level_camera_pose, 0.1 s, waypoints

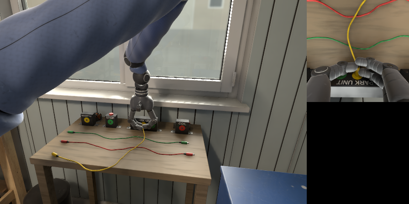R -47 435 836, 1 100 6, -98 0 19, 0, tips 0 -13 159, 15 2 160, -15 12 161. Base. Camera 467, 1 34 94, 100 -2 0
R488609459501600506402500519000t500500500i500500500m500500500 B500500500

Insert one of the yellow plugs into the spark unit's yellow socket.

Rt500502497i500506497m500498496 B500501500
